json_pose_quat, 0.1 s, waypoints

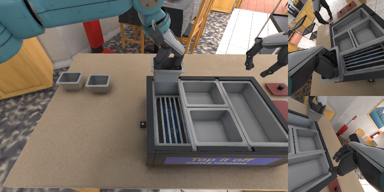R 517 -350 187, 0 0 -100, 82 58 0, 27, tips 15 26 125, 21 68 125, 4 67 125. L 507 -58 176, -9 21 -97, -39 89 23, 17, tips 15 -31 124, 21 -64 125, 4 -62 124. Base. Head 0 50. Camera 181 0 458, 64 0 -77, 0 -100 0
{"right": {"position": [0.517, -0.350, 0.187], "rotation": [0.002, 0.460, 0.888, 0.000], "gripper": 0.027, "thumb": [0.015, 0.026, 0.125], "index": [0.021, 0.068, 0.125], "middle": [0.004, 0.067, 0.125]}, "left": {"position": [0.507, -0.058, 0.176], "rotation": [0.020, 0.204, -0.972, -0.114], "gripper": 0.017, "thumb": [0.015, -0.031, 0.124], "index": [0.021, -0.064, 0.125], "middle": [0.004, -0.062, 0.124]}, "base": [0.000, 0.000, 0.000], "head": [0.002, 0.874]}

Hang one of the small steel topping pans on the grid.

{"right": {"position": [0.518, -0.349, 0.186], "gripper": 0.026, "thumb": [0.015, 0.026, 0.124], "middle": [0.005, 0.068, 0.125]}, "left": {"position": [0.500, -0.069, 0.143], "rotation": [0.021, 0.204, -0.972, -0.112], "gripper": 0.040, "thumb": [0.017, -0.014, 0.126], "index": [0.021, -0.064, 0.126], "middle": [0.003, -0.074, 0.126]}, "base": [0.000, -0.001, 0.000], "head": [0.004, 0.873]}
